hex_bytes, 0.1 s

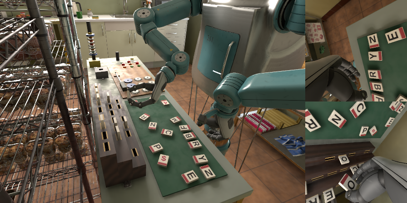R -68 324 552, -99 13 -5, 12 58 -81, 28, tips 16 25 125, 21 68 125, 4 68 125. L 197 401 462, -36 67 65, -74 -63 24, 36, tips 15 -21 124, 22 -73 125, 4 -72 125. Base. Camera 501, 1 53 85, 100 -3 0

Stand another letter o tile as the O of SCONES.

7FA83883C7D379186DDBF80080080080080080080080080080C7F38378A282689CA09800800800800800800800800800800800800
